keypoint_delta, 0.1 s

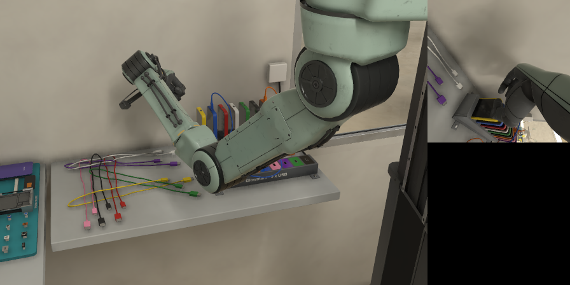R -102 593 1319, 56 80 21, -24 -9 97, 6, tips 22 38 129, 24 75 131, 8 52 90, -13 49 80. Camera 1612, 0 47 88, 100 1 0

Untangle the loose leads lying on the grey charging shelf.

R513524508447532473450532483t500500500i500500500m500500500r500500500
